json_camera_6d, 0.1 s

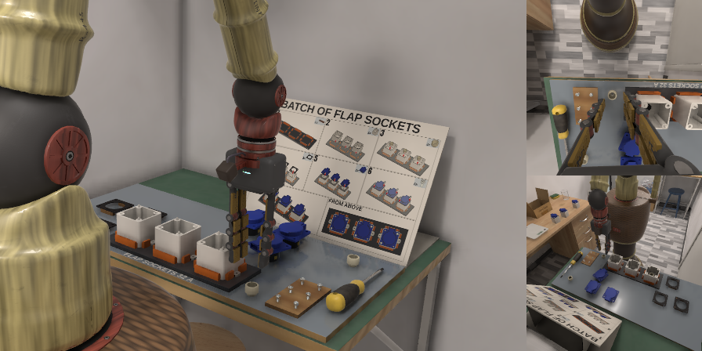R -21 131 1083, -5 95 31, -86 -20 48, 38. Camera 559, 5 -95 -31
{"arm": {"position": [-0.021, 0.131, 1.083], "rotation": [-0.515, 0.245, -0.822, -0.856, -0.204, 0.475], "gripper": 0.038}}

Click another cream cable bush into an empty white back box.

{"arm": {"position": [-0.017, 0.149, 1.086], "rotation": [-0.529, 0.246, -0.812, -0.848, -0.202, 0.491], "gripper": 0.038}}
